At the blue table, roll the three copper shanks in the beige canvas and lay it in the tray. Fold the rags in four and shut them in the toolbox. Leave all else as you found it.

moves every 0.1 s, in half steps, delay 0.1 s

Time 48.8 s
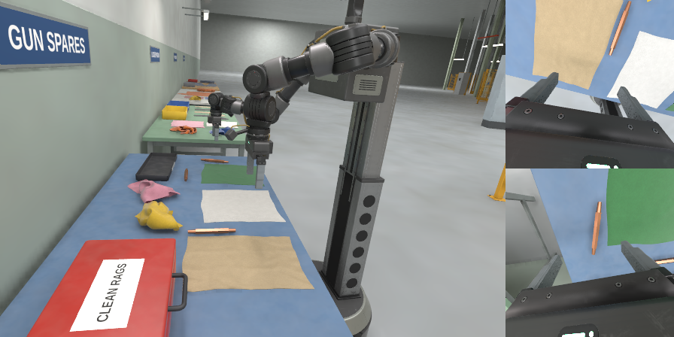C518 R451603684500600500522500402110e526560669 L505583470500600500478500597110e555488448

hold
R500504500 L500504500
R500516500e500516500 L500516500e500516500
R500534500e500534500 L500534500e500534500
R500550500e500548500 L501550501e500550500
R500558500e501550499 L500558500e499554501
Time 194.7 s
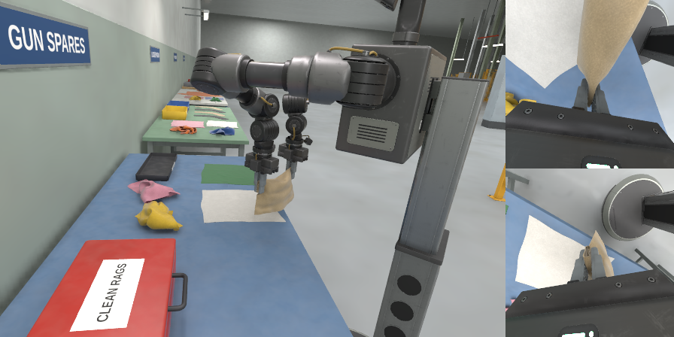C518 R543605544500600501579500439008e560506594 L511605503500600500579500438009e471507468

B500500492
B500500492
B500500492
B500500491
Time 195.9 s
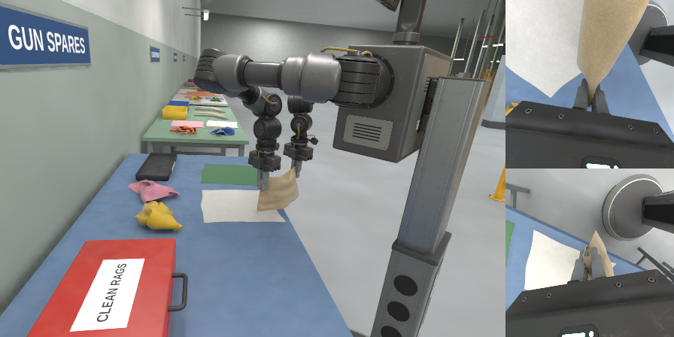C518 R549605549500600501574500433008e570506597 L514605510500600500574500432009e471507478

B500500491
B500500491
B500500491
B500500491
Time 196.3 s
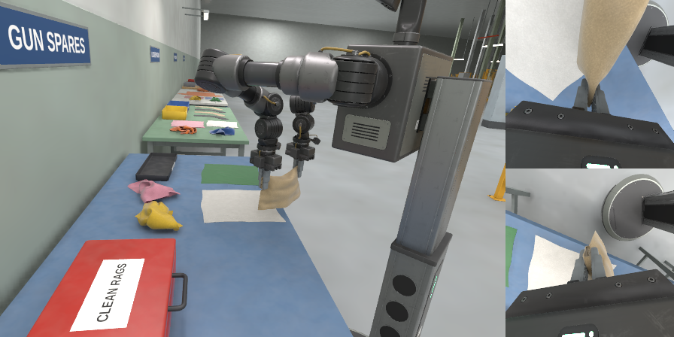C518 R551605551500600501572500431008e573506598 L515605513500600500572500430009e471507482

B500500492
B500500492
B500500493
B500500493
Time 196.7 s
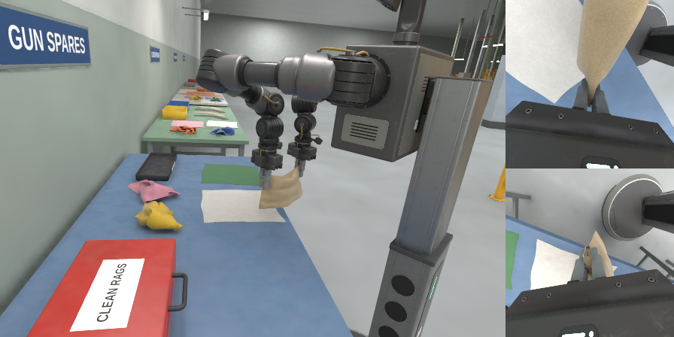C518 R553605552500600501571500429008e576506599 L516605515500600500570500429009e472507485

B500500493
B500500493
B500500494
B500500495
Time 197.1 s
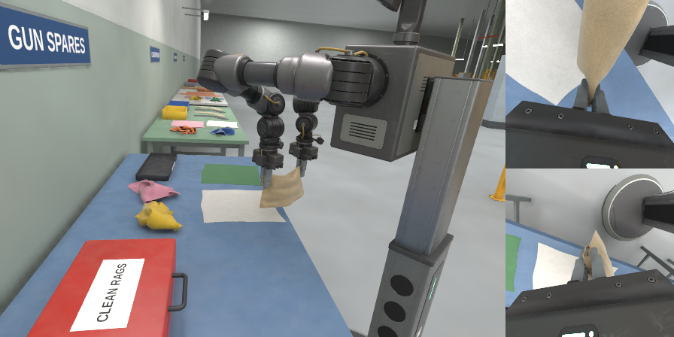C518 R555605553500600501569500428008e579506600 L517605517500600500569500428009e472507488

B500500496
B500500496
B500500497
B500500497
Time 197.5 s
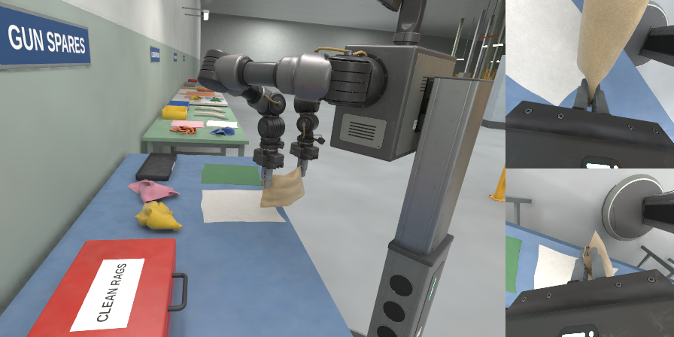C518 R555605554500600501568500427008e580506600 L517605518500600500568500427009e472507490

hold
B500500498
hold
hold
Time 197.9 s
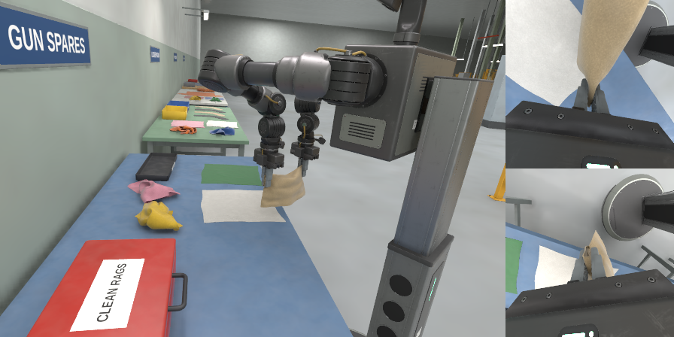C518 R556605554500600501568500427008e581506600 L517605518500600500568500426009e472507490

hold
B500500499
hold
B500500497
B500500497
